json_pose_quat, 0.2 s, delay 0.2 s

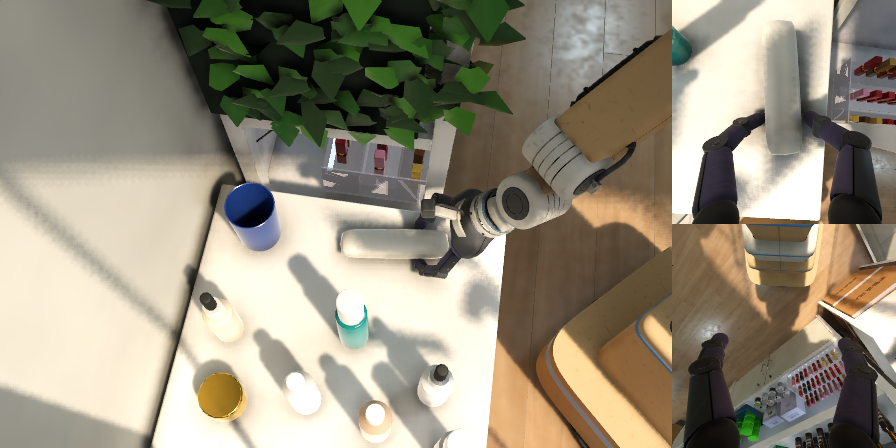R 283 23 247, 0 0 -100, 0 100 0, 126, tips 0 -74 146, 0 74 147. L 433 475 20, 36 36 -86, 79 -61 8, 44, tips 0 30 146, 0 -30 146. Camera 175 745 962, 35 -18 -92, -57 -82 -6
{"right": {"position": [0.283, 0.023, 0.247], "rotation": [0.001, -0.001, -1.000, 0.001], "gripper": 0.126, "thumb": [0.000, -0.074, 0.146], "index": [0.000, 0.074, 0.147]}, "left": {"position": [0.433, 0.475, 0.020], "rotation": [0.081, -0.860, -0.436, -0.253], "gripper": 0.044, "thumb": [0.000, 0.030, 0.146], "index": [0.000, -0.030, 0.146]}}

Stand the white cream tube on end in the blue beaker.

{"left": {"position": [0.433, 0.475, 0.021], "gripper": 0.024, "thumb": [0.000, 0.022, 0.145], "index": [0.000, -0.020, 0.145]}}
